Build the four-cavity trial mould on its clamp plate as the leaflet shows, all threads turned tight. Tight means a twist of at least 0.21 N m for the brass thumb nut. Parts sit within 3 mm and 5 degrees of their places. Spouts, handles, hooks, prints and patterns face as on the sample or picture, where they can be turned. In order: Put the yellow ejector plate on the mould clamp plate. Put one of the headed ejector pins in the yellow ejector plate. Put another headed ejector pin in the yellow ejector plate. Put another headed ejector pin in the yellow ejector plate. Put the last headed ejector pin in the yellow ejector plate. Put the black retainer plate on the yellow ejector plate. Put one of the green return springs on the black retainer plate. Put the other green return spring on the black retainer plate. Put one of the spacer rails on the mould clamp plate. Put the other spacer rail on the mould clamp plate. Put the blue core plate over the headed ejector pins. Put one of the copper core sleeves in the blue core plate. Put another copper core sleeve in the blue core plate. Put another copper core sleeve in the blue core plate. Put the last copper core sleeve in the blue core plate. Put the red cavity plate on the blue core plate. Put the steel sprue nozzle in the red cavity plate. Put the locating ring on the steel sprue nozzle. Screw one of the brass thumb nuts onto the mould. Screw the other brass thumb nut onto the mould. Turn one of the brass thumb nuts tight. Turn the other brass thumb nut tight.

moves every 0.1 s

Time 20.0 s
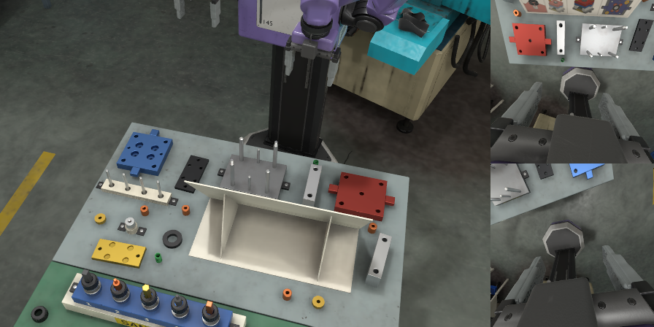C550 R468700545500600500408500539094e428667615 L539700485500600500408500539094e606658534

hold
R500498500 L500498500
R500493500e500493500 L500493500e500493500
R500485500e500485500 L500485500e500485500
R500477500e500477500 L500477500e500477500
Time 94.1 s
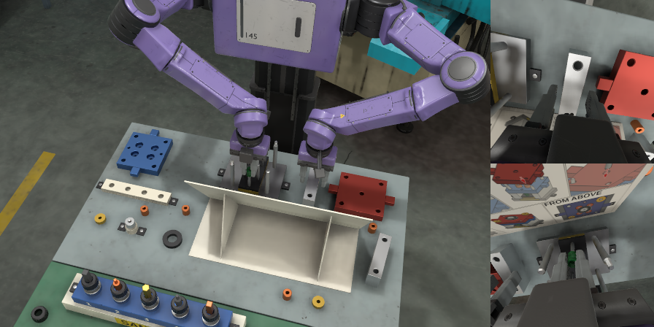C550 R503765463500600500403500526014e439660486 L547777464500600500597500475048e618677457

R500512500e502508497 L500519500
R500512501e502509497 L500511500
R500513501e502510497 L500506500499500501460
R500516500e503511496 L500502500499500500460
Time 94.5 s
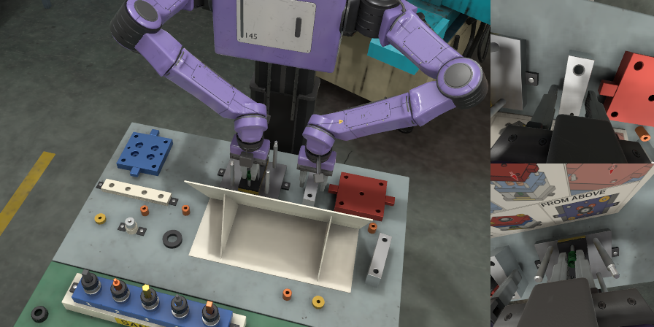C550 R503769463500600500403500526014e440662485 L547781464500600500597500475032e617680456

R500519500e504512496 L500501500500500500460
R500518500e504512496 L500500500500500500490
R500515500 L500500500500500500490
R500510500 L500500500500500500490
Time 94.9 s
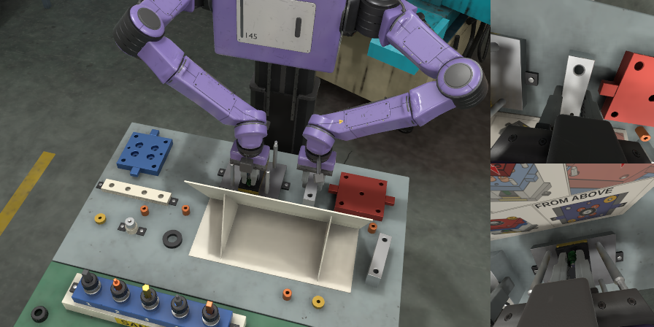C550 R503774463500600500403500526014e441666483 L547781464500600500597500475032e617680456

hold
hold
hold
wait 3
R500500500500500500510
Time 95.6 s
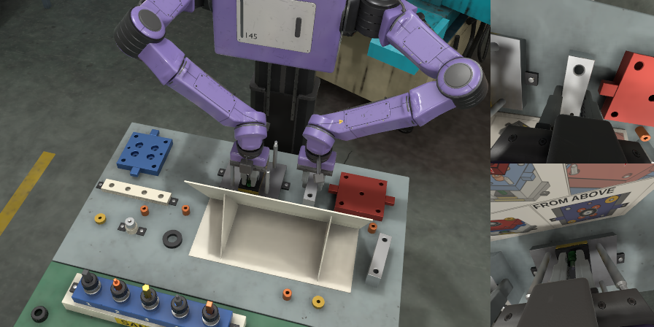C550 R503775463500600500403500526014e442667483 L547781464500600500597500475032e617680456

hold
hold
hold
R500497501
R500491501
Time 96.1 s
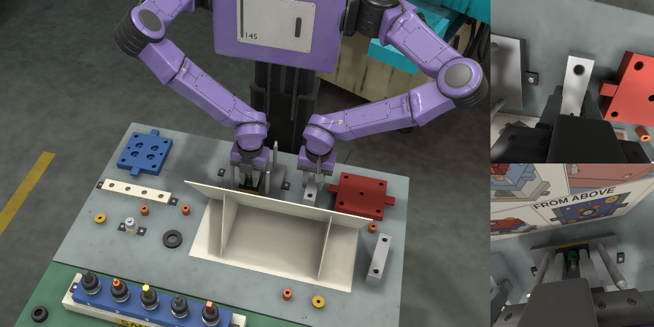C550 R503775463500600500403500526024e442667483 L547781464500600500597500475032e617680456

R500481501 L500498500
R500470502e492479507 L500493500
R498460505e489474510 L499483501
R496454511e485470514 L497469501
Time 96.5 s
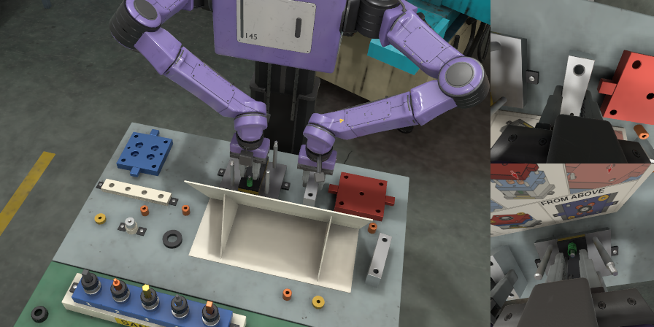C550 R503766464500600500403500526024e440661485 L547779464500600500597500475032e618680456

R487454520e478467519 L492456503
R477458529e470467525 L485444505
R462470535500499500500e460473531 L476439508
R448486536e451484536 L467438510
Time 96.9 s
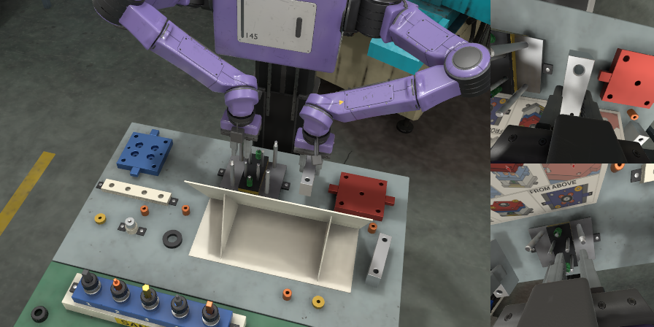C550 R496753472500600500403500526024e432651492 L543763465500600500597500475032e618672457

R438501535e446495539 L460441511
R432511532e444504543 L455444512
R434515529e446509546 L454449513
R438516526e452512547 L455456513
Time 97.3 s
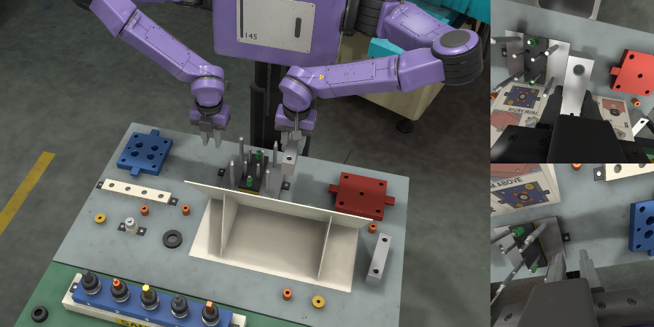C550 R475756482501600500403501525024e414651506 L529746469500600500597500475032e607661454

R450514522500499501500e461511542 L461469512
R463510517 L468487510
R477507511 L478501507
R488504505 L487511504
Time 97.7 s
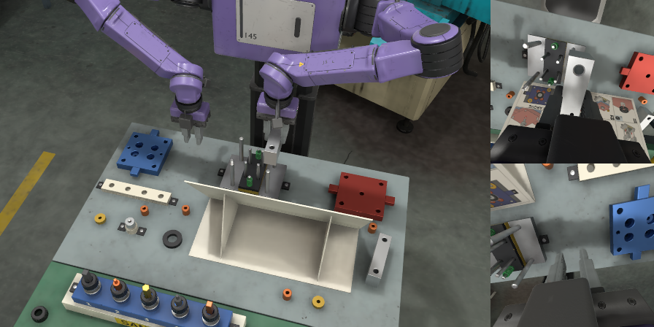C550 R464759487500600499403500525024e404654517 L519742472500600500597500475032e596656452

R495502502 L494511502
R498500501501500500500
L500503501
R500500501
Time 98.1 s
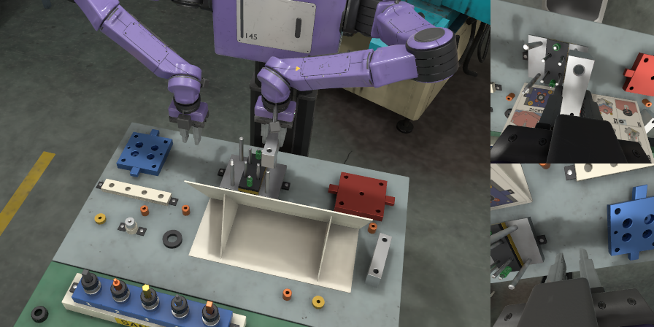C550 R463759487500600500403500524024e403654519 L519744473500600500597500475032e593657451

hold
L500498500500501500500
hold
hold
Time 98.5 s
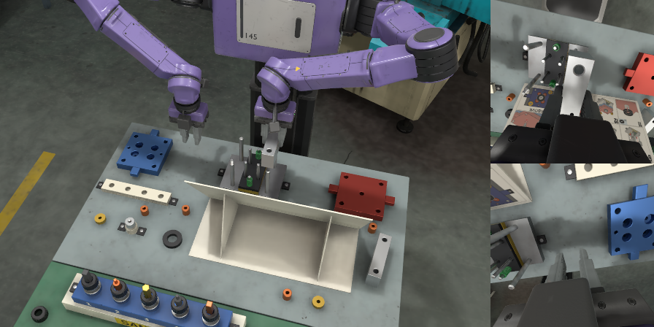C550 R463759487500600500403500525024e403654519 L519744472500600500597500474032e593657451

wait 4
R500500501
hold
hold
hold
L500501500
L500504500
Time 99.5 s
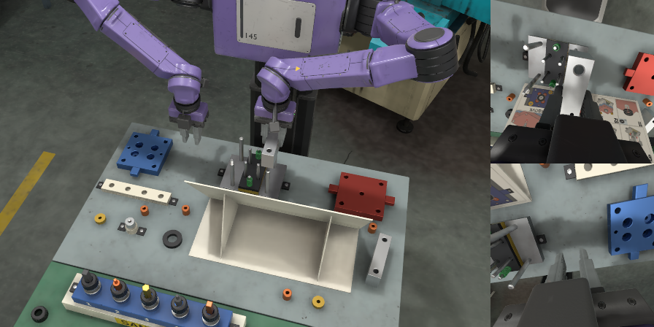C550 R463759487500600500403500525024e403654519 L518744473500600500597500474032e593657451

L500508500
L500511500
L500512500
L500511500
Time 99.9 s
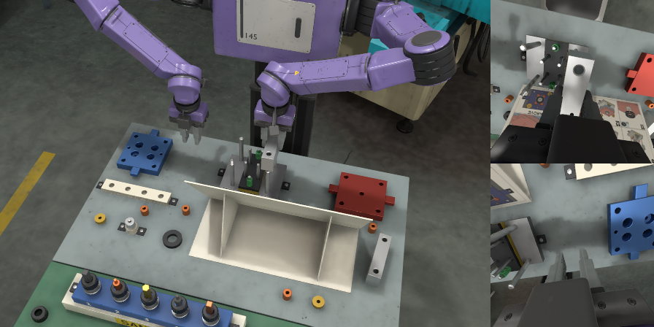C550 R463759487500600500403500525024e403654519 L518748472500600500597500474032e592659450

L500510501
L500510501
L500509501e498509497
L500509500
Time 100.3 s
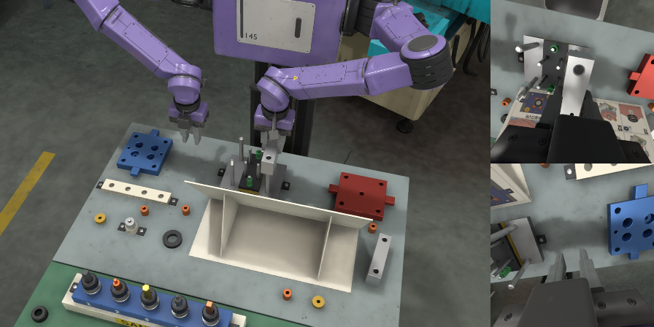C550 R463759487500600500403500525024e403654519 L518752472500600500597500474032e591661450

L500509500
L500509500
L500512501
L500516501
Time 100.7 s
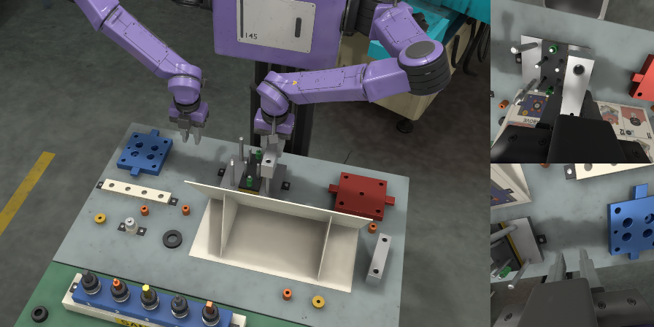C550 R463759487500600500403500525024e403654518 L518755472500600500597500474032e590664449

L500523500
L500529500
L500534500e493524496
L500536500
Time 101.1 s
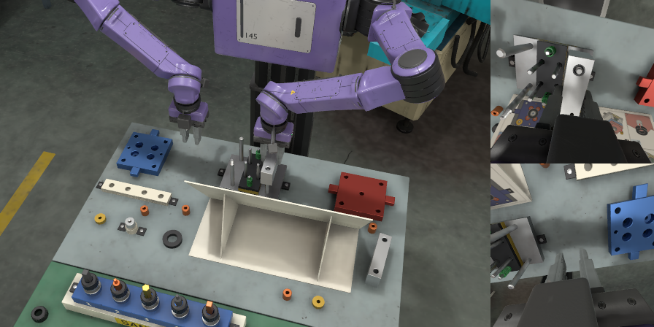C550 R463759488500600500403500525024e403654518 L518764472500600500597500474032e588669448

L500533500
L500527500
L500520501
L500514500
